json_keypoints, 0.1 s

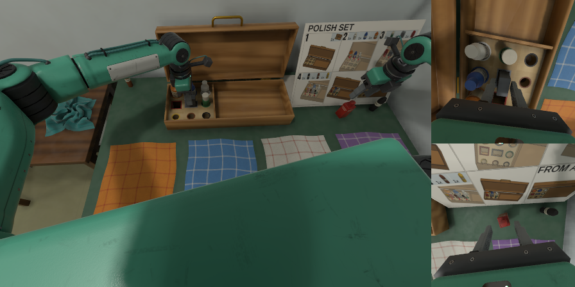R 430 -644 905, 18 -1 -98, -9 -100 0, 50. L 620 -50 853, -3 -8 -100, -98 22 1, 33. Base. Head -15 62. Camera 117 -20 1409, 45 -12 -89, -26 -97 0
{"right": {"points": [408.9, -642.5, 1023.4, 433.4, -608.9, 905.4, 427.1, -679.0, 905.1]}, "left": {"points": [622.7, -40.1, 973.0, 593.6, -43.9, 853.6, 645.6, -55.5, 853.2]}, "base": [0.0, 0.0, 0.000], "head": [-0.263, 1.083]}

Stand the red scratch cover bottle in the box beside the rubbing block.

{"right": {"points": [408.8, -642.4, 1023.4, 433.4, -608.9, 905.4, 427.0, -679.0, 905.2]}, "left": {"points": [621.9, -40.4, 989.9, 592.8, -44.3, 870.5, 644.8, -55.9, 870.1]}}
